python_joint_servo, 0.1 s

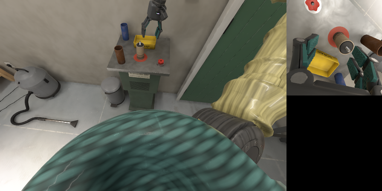R joints 134 60 52 110 116 75 -126, 681 -315 1053, 6 20 -98, 21 96 21, 77. Torso joints 580. Base. Head -23 60. Camera 111 -27 1411, 46 -19 -87, -39 -92 0
arm.servo_j([2.338, 1.050, 0.913, 1.927, 2.027, 1.303, -2.205])
arm.gripper.move(0.077)
torso.move(0.580)
base.move(0.000, 0.000, 0.000)
head.move(-0.401, 1.050)

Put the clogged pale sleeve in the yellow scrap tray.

arm.servo_j([2.316, 0.984, 0.931, 1.908, 2.006, 1.337, -2.304])
head.move(-0.401, 1.048)
